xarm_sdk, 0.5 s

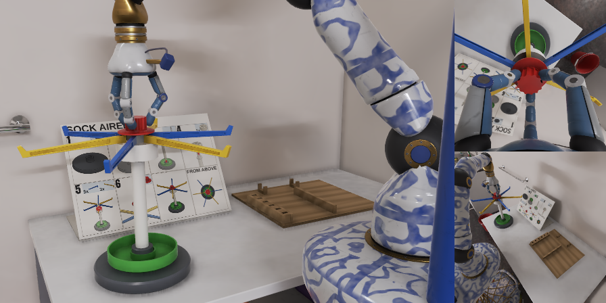R 507 270 1078, 1 0 -100, 30 96 0, 34, tips 0 -26 145, 22 12 144, -21 13 144. Base. Camera -266 741 1217, 72 -66 -22, -68 -73 -1
arm.set_servo_cartesian([507.1, 270.5, 1078.4, 180.0, 0.4, 162.8])
arm.set_gripper_position(203)
arm.move_thumb(0.0, -26.0, 145.0)
arm.move_index(21.7, 11.7, 144.4)
arm.move_middle(-20.8, 12.7, 144.0)
base.move(0.0, 0.0, 0.0)

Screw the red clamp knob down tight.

arm.set_servo_cartesian([506.4, 268.3, 1078.9, 179.6, 0.1, 97.0])
arm.set_gripper_position(116)
arm.move_thumb(0.0, -5.3, 135.4)
arm.move_index(-3.3, -2.1, 129.8)
arm.move_middle(2.9, -2.1, 130.4)
base.move(0.2, 0.1, 0.0)
